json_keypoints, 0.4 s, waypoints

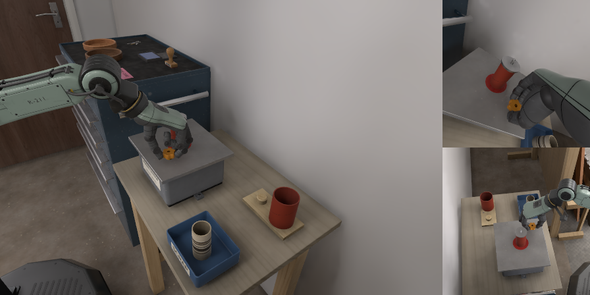R 570 54 167, 0 0 -100, 97 26 0, 25, tips 20 32 149, 32 76 150, 8 77 151, -13 50 69. Camera 588 -554 593, 17 81 -57, 98 -18 3
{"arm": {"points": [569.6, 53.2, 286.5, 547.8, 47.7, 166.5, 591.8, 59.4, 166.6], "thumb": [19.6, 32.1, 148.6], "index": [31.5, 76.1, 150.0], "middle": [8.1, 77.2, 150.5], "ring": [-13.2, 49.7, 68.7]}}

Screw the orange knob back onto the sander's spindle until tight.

{"arm": {"points": [571.5, 57.9, 355.7, 556.6, 54.2, 235.7, 586.6, 62.3, 235.7], "thumb": [21.7, 54.7, 142.4], "index": [28.9, 66.6, 147.1], "middle": [7.3, 66.4, 146.2], "ring": [-13.2, 51.7, 68.0]}}
